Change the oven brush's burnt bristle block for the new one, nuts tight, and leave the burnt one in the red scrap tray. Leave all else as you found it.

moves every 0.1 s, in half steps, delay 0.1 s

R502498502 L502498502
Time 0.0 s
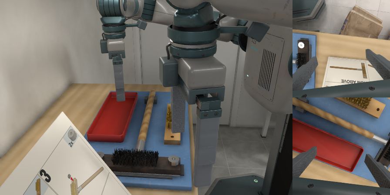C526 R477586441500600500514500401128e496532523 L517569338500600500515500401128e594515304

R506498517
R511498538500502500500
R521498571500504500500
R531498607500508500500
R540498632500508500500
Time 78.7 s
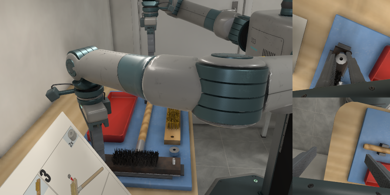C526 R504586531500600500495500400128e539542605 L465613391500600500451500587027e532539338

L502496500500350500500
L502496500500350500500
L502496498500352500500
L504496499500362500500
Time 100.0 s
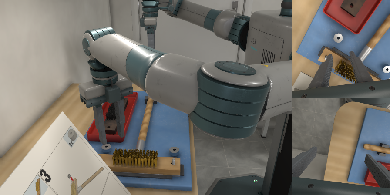C526 R504586531500600500495500400128e539542605 L474604400500600500576500565045e532542338

L483504524500350500500
L481506524500350500500
L483508522500350500500
L483510522500350502500
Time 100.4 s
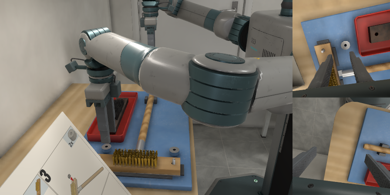C526 R504586531500600500495500400128e539542605 L471605404500600500507500600045e529541342

L486514518500350502500
L488516517500356502500e485492526
L493514511500374500500
L497512506500402500500
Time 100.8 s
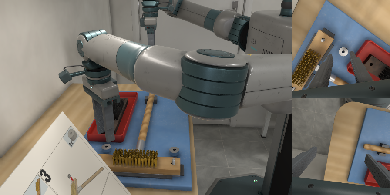C526 R504586531500600500495500400128e539542605 L468607408500600500434500575045e527540346

L500506502500438500500
hold
hold
hold
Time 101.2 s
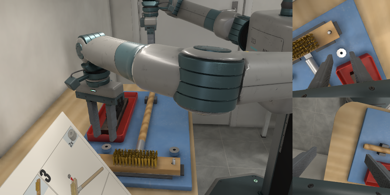C526 R504586531500600500495500400128e539542605 L467609408500600500409500541045e526539347

hold
hold
L502524500
L502550500
L502566498
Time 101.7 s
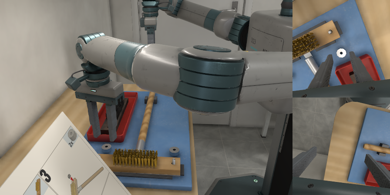C526 R504586531500600500495500400128e539542605 L467609408500600500408500540045e526539347

L502564498
L502544498
hold
hold
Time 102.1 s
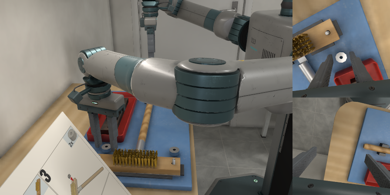C526 R504586531500600500495500400128e539542605 L467619408501600500408501540045e526544347

hold
hold
hold
L502498498500500502472
hold
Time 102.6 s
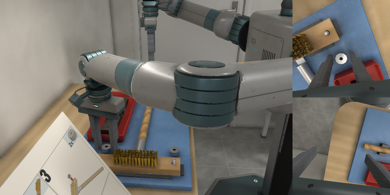C526 R504586531500600500495500400128e539542605 L467620409500600500408500540045e525545347

hold
hold
L502480498502494500500
L502448498502484500500
